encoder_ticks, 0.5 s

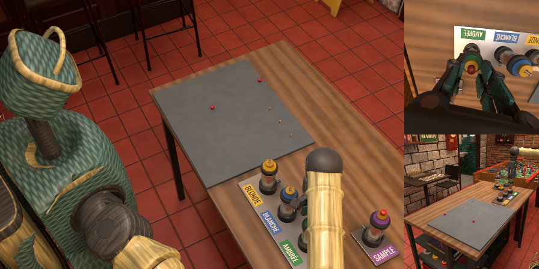R joints 111 85 80 128 -83 -97 68, 522 -443 1022, 1 0 -100, 43 90 0, 30. Torso joints 619. Base. Camera -52 -791 2124, 37 54 -76, 77 -63 -7
3305,3018,2959,3500,1106,943,2824,30,619,0,0,2048

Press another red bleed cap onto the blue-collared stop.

3327,3002,2970,3494,1132,922,2837,35,618,0,0,2048
